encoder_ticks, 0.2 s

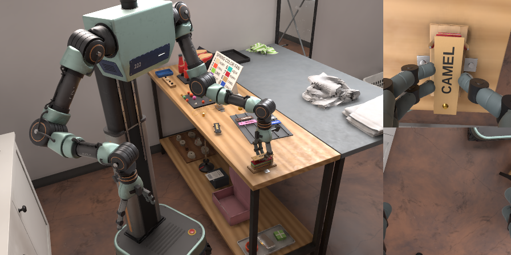R joints -15 39 112 38 -92 -76, 347 -385 146, 0 0 -100, 0 100 0, 126, tips 0 -75 146, 12 74 147, -12 74 147. L joints 17 0 70 0 -88 151, 510 236 66, 0 0 -100, 87 -49 0, 25, tips 0 21 145, 12 -21 146, -12 -21 146. Torso joints 892. Base. Camera 1056 -906 976, -55 66 -51, 79 60 -7
1874,2496,3320,2478,1003,1179,126,0,-75,146,12,74,147,-12,74,147,2245,2046,2849,2044,1052,3762,25,0,21,145,12,-21,146,-12,-21,146,892,0,0,2048

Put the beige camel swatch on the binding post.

1875,2496,3319,2478,1003,1179,126,0,-75,146,12,74,147,-12,74,147,2249,2046,2821,2044,1075,3762,10,0,14,142,12,-15,144,-12,-15,144,892,0,0,2048
